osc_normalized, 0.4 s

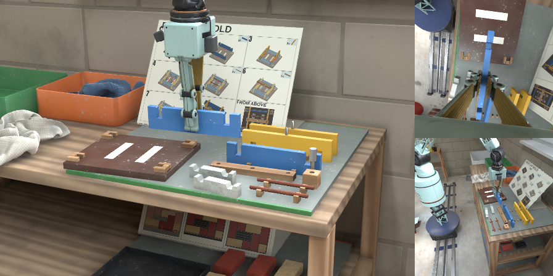R 295 -757 133, 1 -1 -100, 84 -54 2, 13. Base. Camera -1164 -519 603, 93 -17 -33, -19 -98 -2

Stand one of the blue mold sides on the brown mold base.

[0.052, 0.566, -0.039, 0.013, -0.012, 0.028, 1.00, 0.000, 0.000, 0.000]
